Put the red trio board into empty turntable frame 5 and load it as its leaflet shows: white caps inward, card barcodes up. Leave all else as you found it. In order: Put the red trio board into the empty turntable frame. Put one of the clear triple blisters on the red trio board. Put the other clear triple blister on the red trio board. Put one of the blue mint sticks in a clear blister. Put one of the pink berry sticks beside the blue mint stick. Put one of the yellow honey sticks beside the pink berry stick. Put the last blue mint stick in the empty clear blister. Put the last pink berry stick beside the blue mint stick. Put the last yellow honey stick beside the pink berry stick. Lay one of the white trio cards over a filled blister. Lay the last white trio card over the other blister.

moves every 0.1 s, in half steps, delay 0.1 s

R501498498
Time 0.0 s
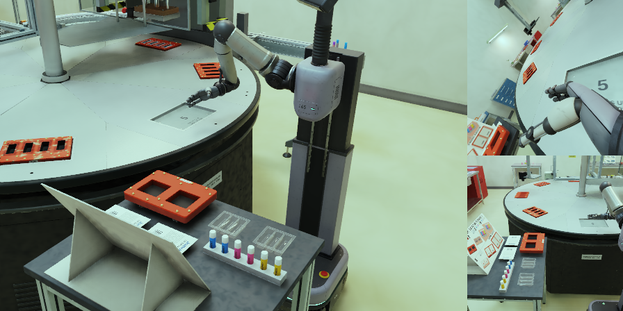C528 R464687725474501403410537524081t513490603i518589604m503590605r489590602e491616726

R501492498
R501480498e500482500
R501464498e499466502
R501454498e498454503
R503458500e498458503
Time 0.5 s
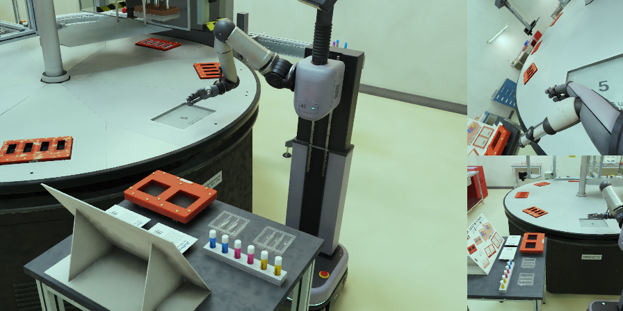C528 R464684725474501403410537524081t513490603i518589604m503590605r489590602e491612726

R503472500e498472503
hold
hold
hold
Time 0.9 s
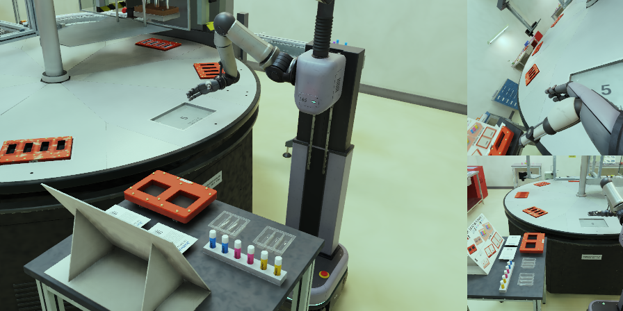C528 R464680725474501403410537524081t513490603i518589604m503590605r489590602e491609727

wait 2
Ri501500500r500493501
Rm501500500r500468497
Ri502500500m502500500r501447475
Rr502455458
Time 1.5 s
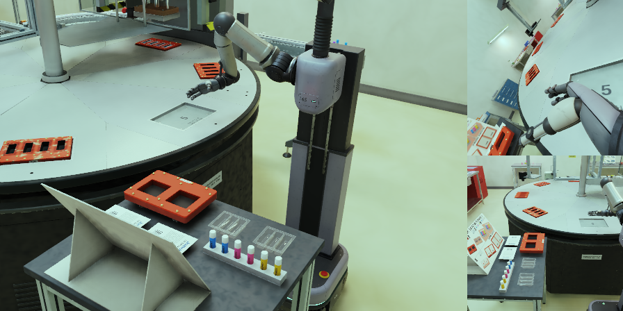C528 R464680725474501403410537524081t513490603i519589604m504590605r490556598e491609727

Rr501477462
Rr501495479
hold
Rr501500495
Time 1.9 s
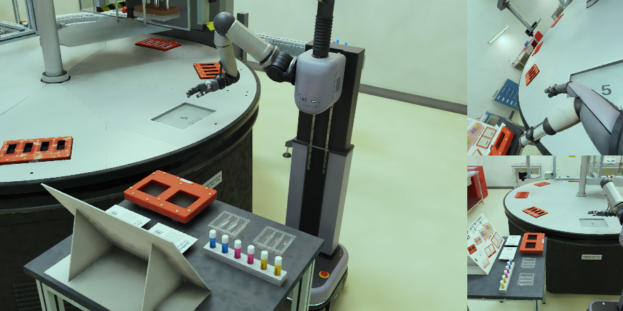C528 R464680725474501403410537524081t513489603i520589604m505590605r491533559e491609727

Rr500501496 B503501500
B511504500
R501498496 B523508500
B535513500
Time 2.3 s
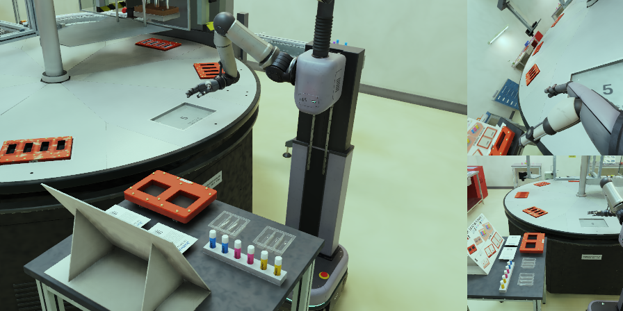C528 R463679722474500403410537524081t513489603i520589604m505590605r491534555e490608722

B546517501
B554520501
B559521501
B561522500
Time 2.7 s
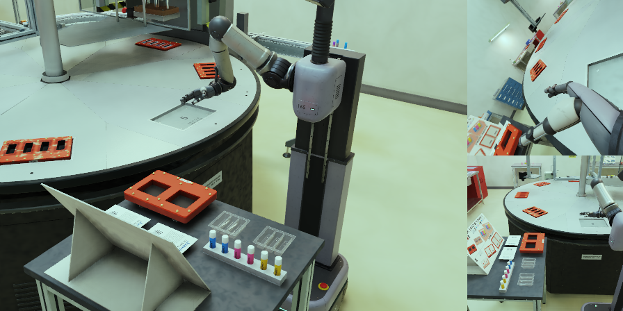C528 R459679698474501403410537524081t513489603i520589604m505590605r491534555e486608699

B562522500
B559521500
B554519501
B546517501
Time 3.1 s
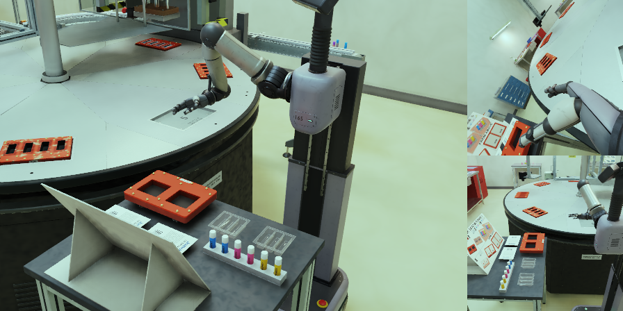C528 R454680671475501403410537524081t513489603i520589604m505590605r491534555e481608674

B537514500
B525509500
B513504500
hold
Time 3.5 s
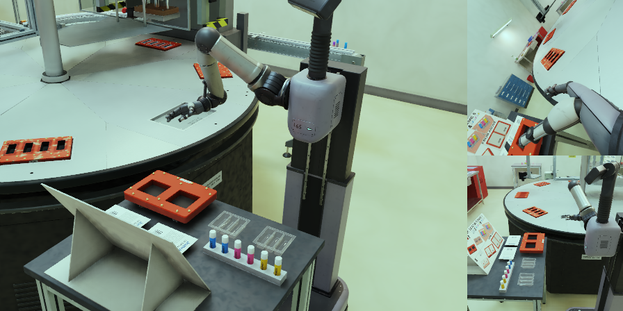C528 R452680659475501403410537524081t513489603i520589604m505590605r491534555e479609662

hold
hold
hold
hold
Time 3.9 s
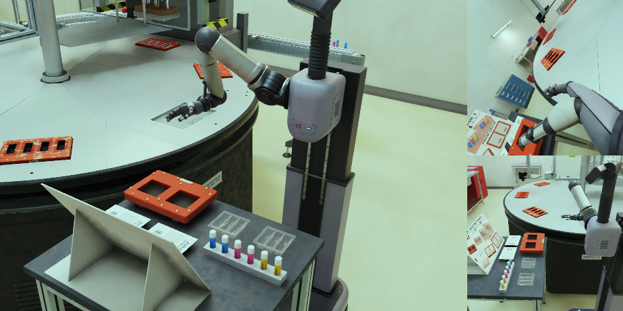C528 R452679660475501403410537524081t513489603i520589604m505590605r491534555e479608662

hold
hold
hold
hold
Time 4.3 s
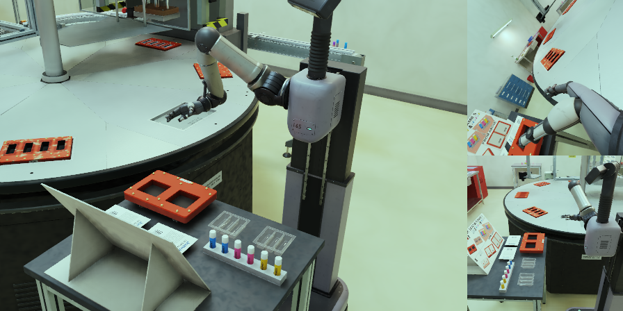C528 R452679660475501403410537524081t513489603i520589604m505590605r491534555e479608662

R500502493502500501500
R500508487502500504500
R497514478502498507500e491512498
R495520469504498511500e487518498
R494526461508498513500e485524494
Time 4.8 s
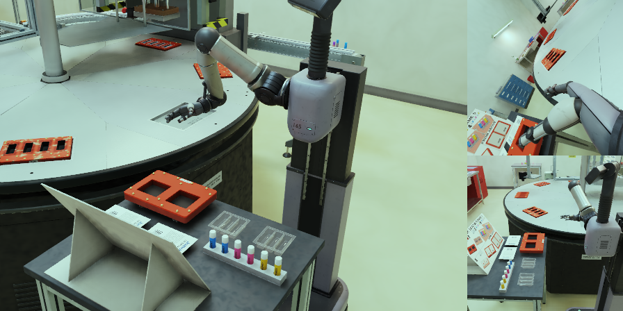C528 R452681658475501403409535524081t513489603i520589604m505590605r491534555e478610662

R493534452508500516500e482526497
R495538444510500517500e481532498
R495544436510502520500e478536499
R497546430512504521500e478540496
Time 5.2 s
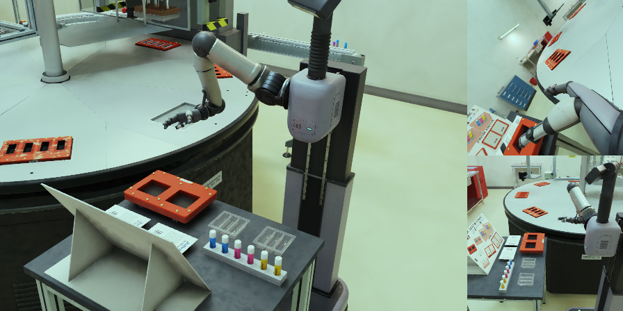C528 R450686651475503403407526525081t513489603i520589604m505590605r491534555e475614661

R499550424514508521500e478544496
R501550418516510522500e477546498
R504550414517512520500e477546500
R507548413521516518500e480552500
